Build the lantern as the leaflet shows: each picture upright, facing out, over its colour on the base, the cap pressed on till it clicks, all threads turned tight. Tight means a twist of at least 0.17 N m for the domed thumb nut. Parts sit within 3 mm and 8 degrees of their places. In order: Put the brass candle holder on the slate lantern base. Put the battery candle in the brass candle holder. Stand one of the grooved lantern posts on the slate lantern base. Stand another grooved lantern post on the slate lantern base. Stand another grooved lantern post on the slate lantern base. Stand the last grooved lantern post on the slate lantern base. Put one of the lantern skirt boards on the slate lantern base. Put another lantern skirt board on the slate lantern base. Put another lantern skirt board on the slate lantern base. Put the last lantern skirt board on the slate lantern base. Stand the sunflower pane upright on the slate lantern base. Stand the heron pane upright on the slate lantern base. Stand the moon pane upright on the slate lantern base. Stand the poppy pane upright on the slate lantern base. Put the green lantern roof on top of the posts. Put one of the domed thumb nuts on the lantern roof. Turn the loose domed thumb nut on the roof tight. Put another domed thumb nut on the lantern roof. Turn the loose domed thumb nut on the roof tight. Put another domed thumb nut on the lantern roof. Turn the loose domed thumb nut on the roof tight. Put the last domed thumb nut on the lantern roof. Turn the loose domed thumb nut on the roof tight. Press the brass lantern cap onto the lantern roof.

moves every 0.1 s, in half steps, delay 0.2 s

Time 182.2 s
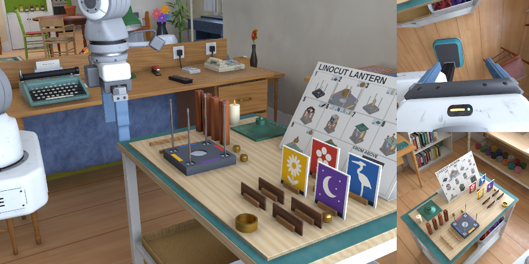C519 R460569450500600500538500407110e390458481

hold
B503500500
B510500500
B520500500
B530500500
B538500500
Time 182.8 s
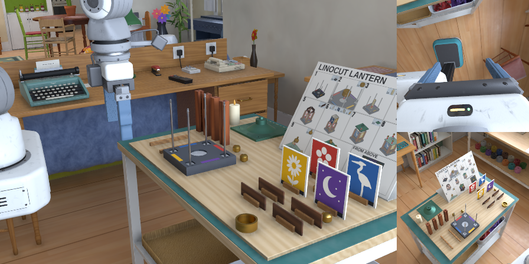C519 R462569451500600500538500407110e392458482

B544500501
B549500501
B551500501
B549500501
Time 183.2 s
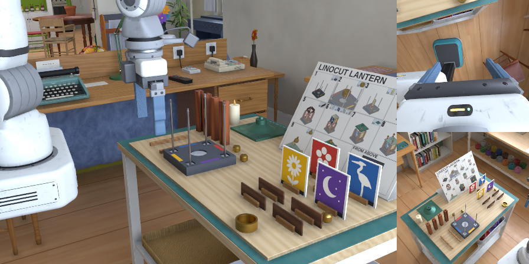C519 R480569458500600500538500407110e410458489

B546500501
B540500501
B533500501
B523500501
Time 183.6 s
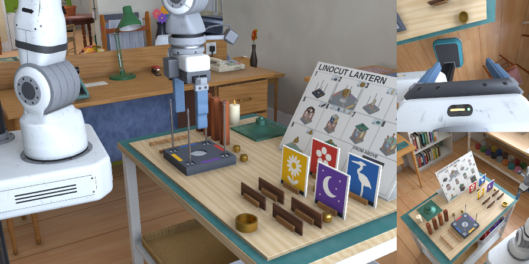C519 R496569464499600500538500407110e424458495

B513500501
hold
hold
hold
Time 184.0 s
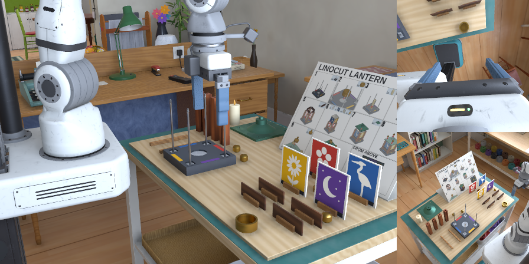C519 R504569467499600500538500407110e434458499

hold
R509502502500498500500 B500500500
R518512503500498500460
R531550506500496500460
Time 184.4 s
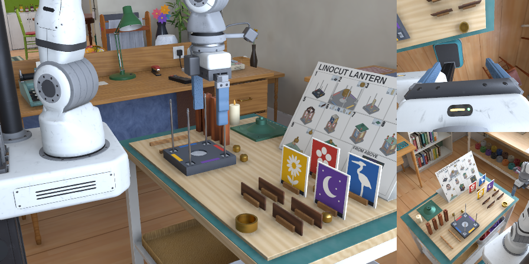C519 R504569467500600500538500408110e435458499

R538594508500494500460
R544622511500492500500
R546630510500494500500
R546632510500494500500
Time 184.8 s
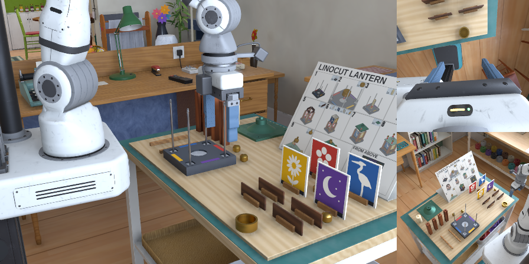C519 R510582469499600500541500409086e444460495

R544630511499494498500
R540626510499494498500
R533616507499494498500
R519590503
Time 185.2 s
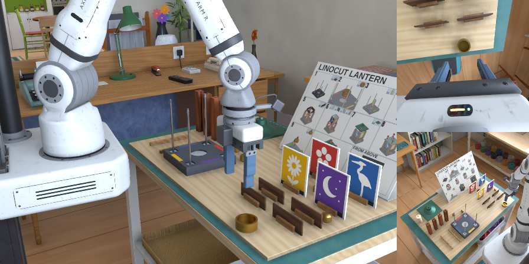C519 R519610471499600500545500411068e470470487

R509560502
R502528501
hold
hold
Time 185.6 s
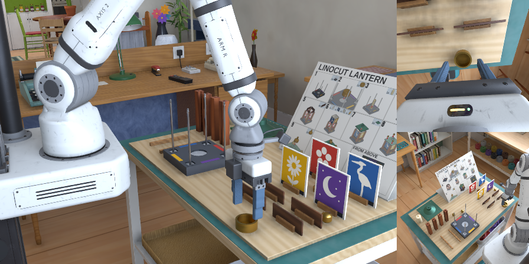C519 R523626472499600500547500412068e486482483

hold
hold
R498516499
R497530497
R498538499
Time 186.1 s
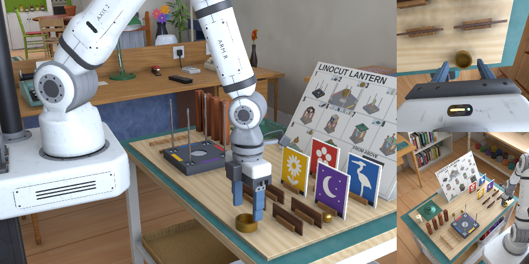C519 R523627472500600500547500412068e487483483

R500532500
R498520501
hold
hold
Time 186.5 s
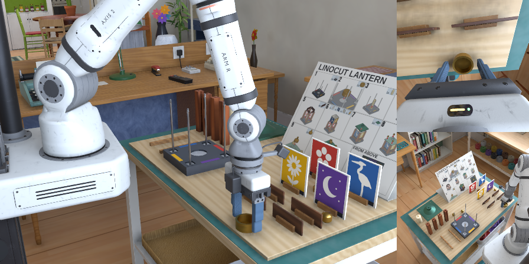C519 R522634471499600500547500412068e491487481

R500500500500500500470
hold
hold
hold
hold
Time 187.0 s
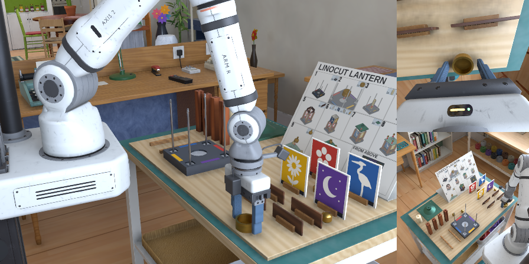C519 R522634471499600500547500412066e492488481

hold
hold
hold
R500476500
R499452504
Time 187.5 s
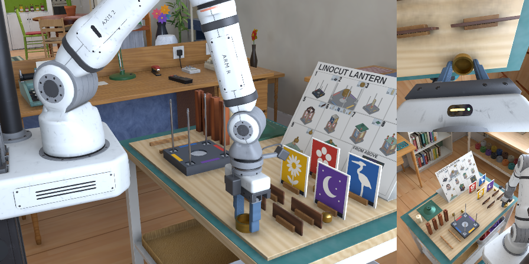C519 R522634471499600500547500412049e492488481

R493422521
R487408543
R479414576
R472432603
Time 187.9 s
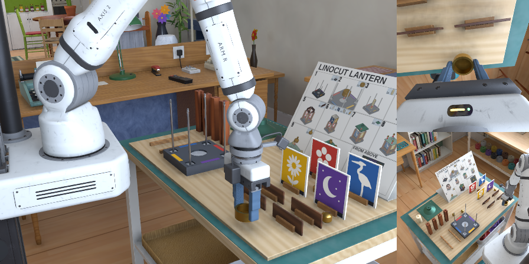C519 R522626473500600500547500412049e486482484

R468446619
R467450623
R466452624
R466452624
